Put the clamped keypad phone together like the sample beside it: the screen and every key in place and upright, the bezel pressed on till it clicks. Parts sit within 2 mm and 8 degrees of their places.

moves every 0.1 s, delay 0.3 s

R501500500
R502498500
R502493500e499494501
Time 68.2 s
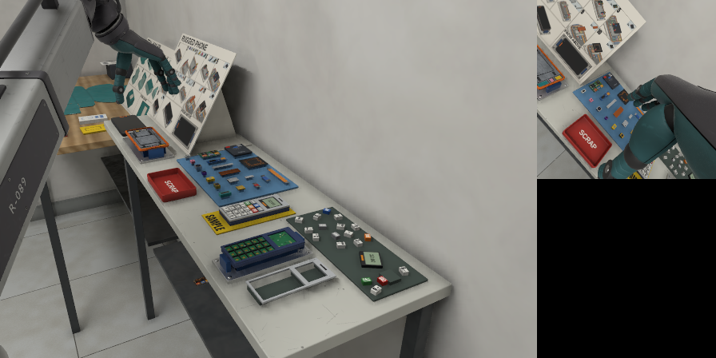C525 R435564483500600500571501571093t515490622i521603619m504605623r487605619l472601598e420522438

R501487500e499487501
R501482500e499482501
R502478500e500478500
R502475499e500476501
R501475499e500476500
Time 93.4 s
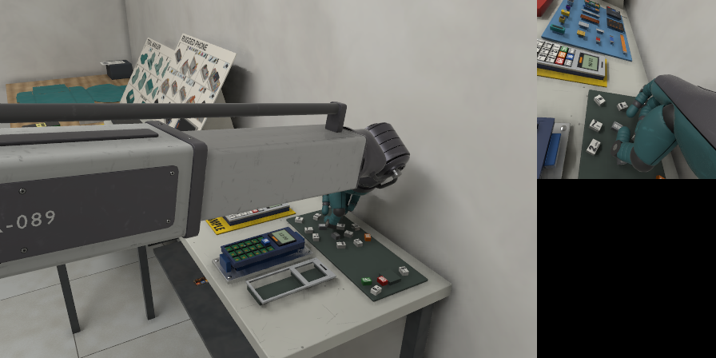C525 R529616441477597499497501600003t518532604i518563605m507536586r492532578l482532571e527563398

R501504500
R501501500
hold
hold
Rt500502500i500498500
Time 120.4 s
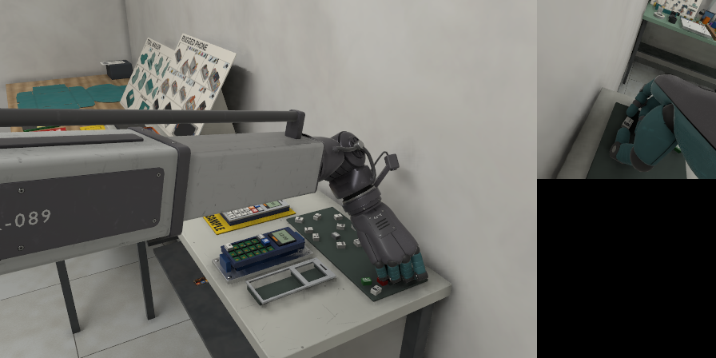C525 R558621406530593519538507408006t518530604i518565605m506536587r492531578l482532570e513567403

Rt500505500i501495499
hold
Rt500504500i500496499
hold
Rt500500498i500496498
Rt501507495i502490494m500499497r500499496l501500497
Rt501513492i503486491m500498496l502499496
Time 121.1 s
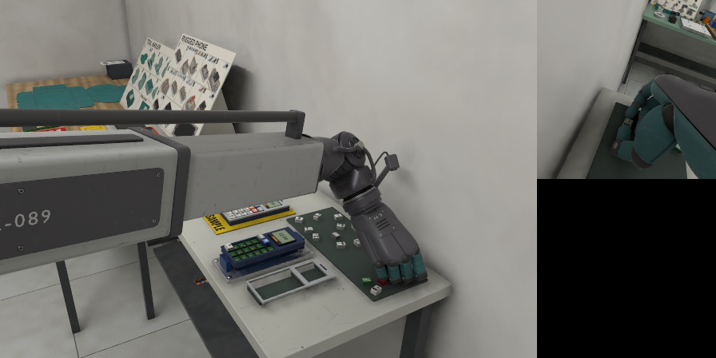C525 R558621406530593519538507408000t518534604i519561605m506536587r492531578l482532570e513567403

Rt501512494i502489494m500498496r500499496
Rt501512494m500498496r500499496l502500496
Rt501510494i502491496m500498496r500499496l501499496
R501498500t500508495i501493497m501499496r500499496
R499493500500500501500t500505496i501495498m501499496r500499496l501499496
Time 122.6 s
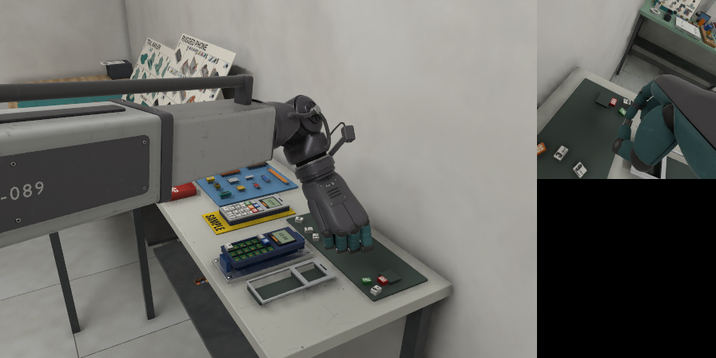C525 R532608407517596520543511410000t518534604i519559605m507533578r492529571l483531562e493553401

R452504503499497507500r500499497
R459505503500497507500t500501499i501498499
R471506502500497507500i500499500m499500500r500500499
R483507501499498506500t500500499m499500502l501500501
R493505501499499504500r500500501l500500502
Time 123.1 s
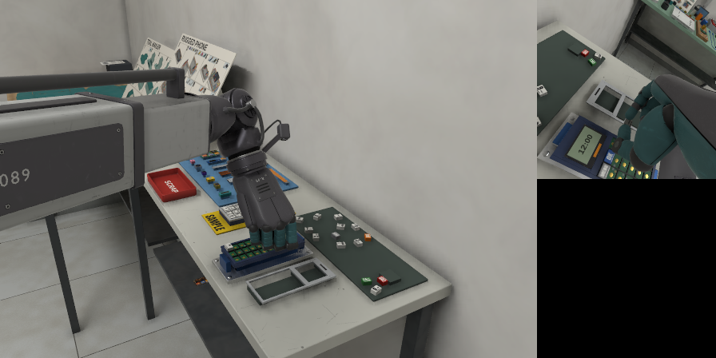C525 R502608408505598519547515413000t518534604i519559604m507534580r492530573l483531565e472551400

Rm500500503r500500501l500500503
Rt500500499r500500502
Rm500501502
Rt500501499
R501501499499500496500t500502499i501498499m500500499r500500498l501500500
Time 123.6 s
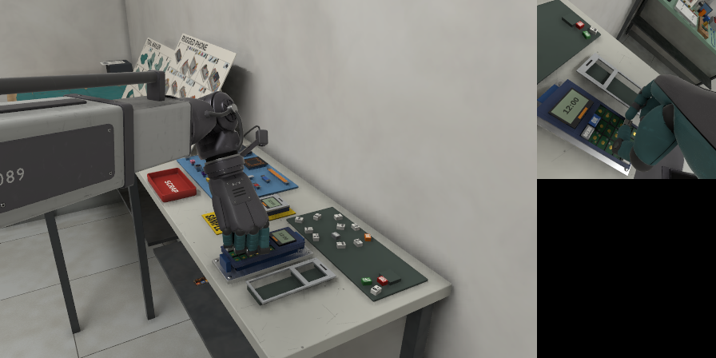C525 R493611409497598518548518414000t518534604i519559604m506534582r492530574l482531566e467552400

R501502499498500492500t500503498i501497498m500499497r500500497l501500498
R501502499497501491500m500499496r500499496
R502502500497501491500t500501499i500498499r500499496l501500498
R502503500498500494500m500500499
R501504499t500500499i500499500m500500501r500500499l501500501
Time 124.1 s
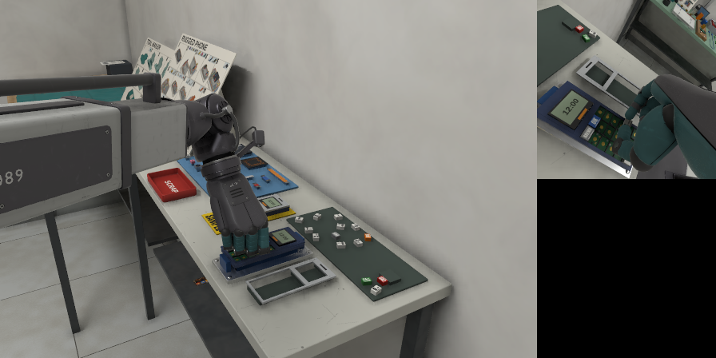C525 R493611409503599517549513414000t518534604i519559604m506535582r492530574l482531567e464554400

R501505499m500500502r499500501l500501502
R501504500m500501502l500501503
R501502501m500501502r500501501
R502501502t500502499i500498499m500500501l501500501
Rm500500499r500500498l501500500
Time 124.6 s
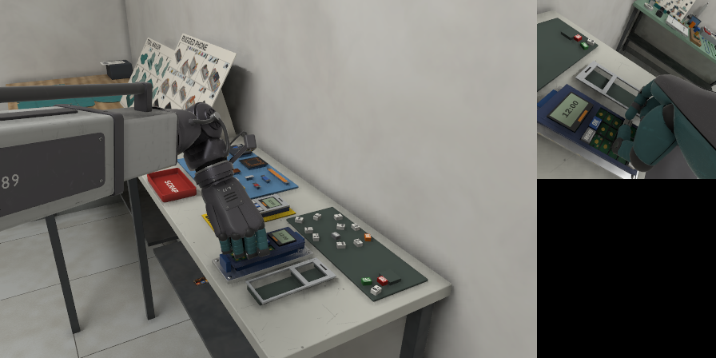C525 R494613408512598514549506413000t518534604i519559604m506534580r492530572l483531565e461557402

Rt500503499i500497499m500499498r500499497l501500499
R501500500t500501499l501500499
hold
Ri500499499r500500499
Rt500500499r500501500l500500501
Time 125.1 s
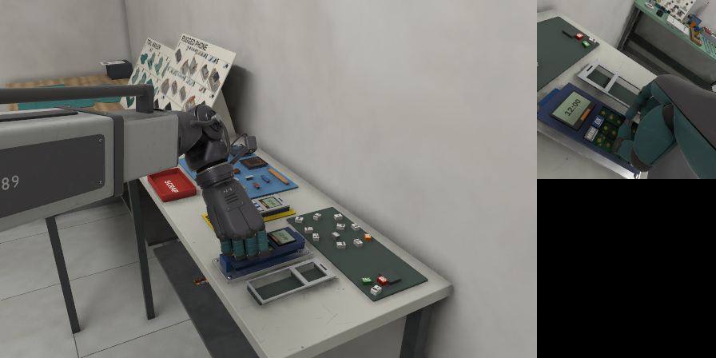C525 R494614409512598514549506413000t518535604i519559604m506534581r492530573l482531566e461558402

Rt500499500i500501500r500500501
hold
Rt500499500i500501500
Rt500498500i500502500
Rt500497500i499503501r500500499
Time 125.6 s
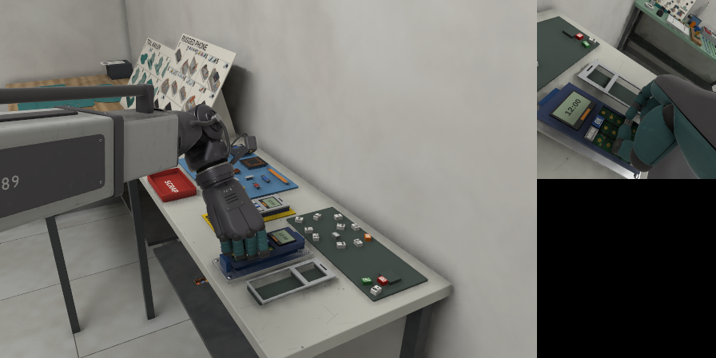C525 R494614409512598514549506413000t518534604i519559604m507534580r492530573l482531565e461558402

Rt500498500
Ri499503501m500501503r500501501l500501502
R502496501t500501500r499501503
R505492504i500501500m500501503l500501502
R514491512501500498500m500501503r499501503l500501502
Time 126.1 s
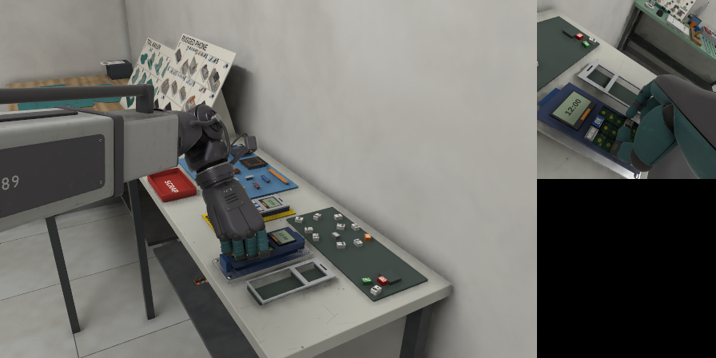C525 R494614409512598514549506413002t518531604i518562605m507534580r492530573l482531565e461558402

R523491521501500497500m500501503l500501502
R532493530501500496500m500501503
R539496536501500496500l500500502
R541498539501500496500
R541500540502499495500
